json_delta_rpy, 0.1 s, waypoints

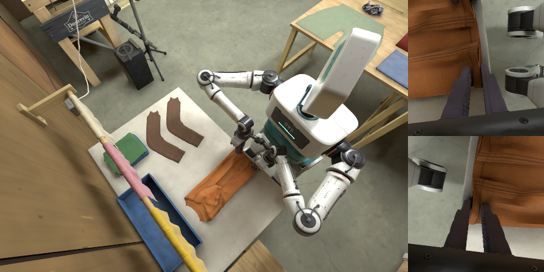R 283 -113 15, 8 11 -99, 98 16 10, 18. L 264 8 17, 15 -17 -97, -98 -15 -13, 18. Base. Camera 655 163 1152, -20 -37 -91, -84 54 -4

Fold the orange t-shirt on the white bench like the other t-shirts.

{"right": {"position": {"x": 2.2, "y": 0.4, "z": -2.1}, "rotation": {"roll": 0.1, "pitch": -0.3, "yaw": -0.2}, "grip": 0.10}, "left": {"position": {"x": 1.6, "y": 0.0, "z": -1.6}, "rotation": {"roll": 0.0, "pitch": 0.2, "yaw": 0.1}, "grip": 0.11}, "base": {"forward": 0.0, "left": -0.1, "turn_left": 0.0}}
